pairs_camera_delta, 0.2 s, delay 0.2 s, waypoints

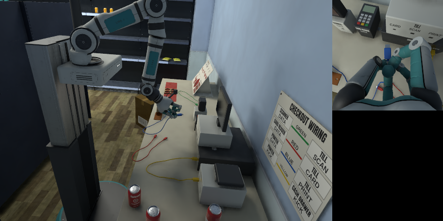R 62 28 1210, 67 59 44, -49 80 -34, 16, tips 0 17 121, 19 -10 106, 6 6 134, 14 -18 88, -7 -3 134. Base. Camera 760, 5 -88 -46

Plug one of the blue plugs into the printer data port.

position x=-12 y=+42 z=-81 rotation rx=-0.6 ry=+9.4 rz=+5.2 grip=-3 thumb thumb_x=+0 thumb_y=+3 thumb_z=-3 index index_x=+0 index_y=+0 index_z=-1 middle middle_x=-9 middle_y=-6 middle_z=-8 ring ring_x=-1 ring_y=+0 ring_z=+5 little little_x=+10 little_y=+5 little_z=-9 | base forward=-1 left=+0 turn_left=+0.0
